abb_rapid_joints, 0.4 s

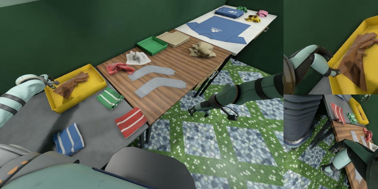R joints 111 52 -144 105 -23 20 88, 422 -209 853, 0 -24 -97, 2 97 -24, 53, tips 13 7 104, 18 72 106, 3 72 105. L joints -13 67 15 93 41 -58 74, 399 681 905, 20 22 -96, -65 -70 -29, 44, tips 12 -11 104, 18 -67 105, 3 -67 105. Torso joints 265. Base. Head 14 49. Camera 120 21 1382, 56 16 -81, 25 -97 -2
T_ROB_R: MoveAbsJ [111.1,51.9,-143.8,105.0,-23.3,19.7,88.0], vmax, fine, tool0;
T_ROB_R: g_MoveTo 52.8;
T_ROB_R: Set_thumb [12.5,6.6,104.3];
T_ROB_R: Set_index [17.7,71.9,105.5];
T_ROB_R: Set_middle [3.2,72.1,105.1];
T_ROB_L: MoveAbsJ [-12.9,67.4,14.9,92.9,40.7,-58.0,73.9], vmax, fine, tool0;
T_ROB_L: g_MoveTo 43.8;
T_ROB_L: Set_thumb [12.4,-11.0,104.5];
T_ROB_L: Set_index [17.7,-67.5,105.4];
T_ROB_L: Set_middle [3.1,-67.4,105.2];
Set_torso [265.2];
Set_base [0.0,0.0,0.0];
Set_head [14.3,48.6];

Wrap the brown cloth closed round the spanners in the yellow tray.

T_ROB_R: MoveAbsJ [111.3,52.0,-143.8,105.0,-23.3,19.7,88.0], vmax, fine, tool0;
T_ROB_R: g_MoveTo 53.0;
T_ROB_R: Set_thumb [12.6,6.5,104.3];
T_ROB_R: Set_index [17.7,72.4,105.4];
T_ROB_R: Set_middle [3.3,72.3,105.2];
T_ROB_L: MoveAbsJ [-23.7,69.3,21.3,97.3,46.2,-53.9,70.4], vmax, fine, tool0;
T_ROB_L: Set_thumb [12.4,-11.1,104.5];
T_ROB_L: Set_index [17.6,-67.2,105.4];
T_ROB_L: Set_middle [3.1,-68.2,105.2];
Set_head [14.2,48.6];
